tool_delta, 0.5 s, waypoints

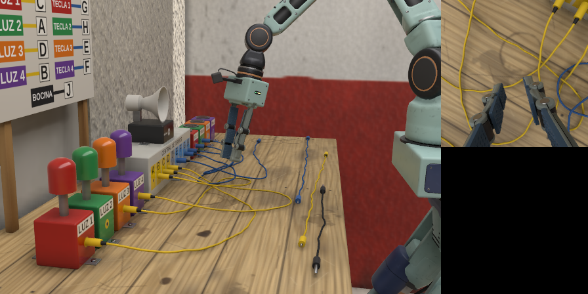R 31 288 1236, -22 97 -14, -55 0 84, 29. Base. Camera 1205, 0 22 98, 100 -1 0

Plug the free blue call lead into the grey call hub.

R404418488518500432500 B500500500
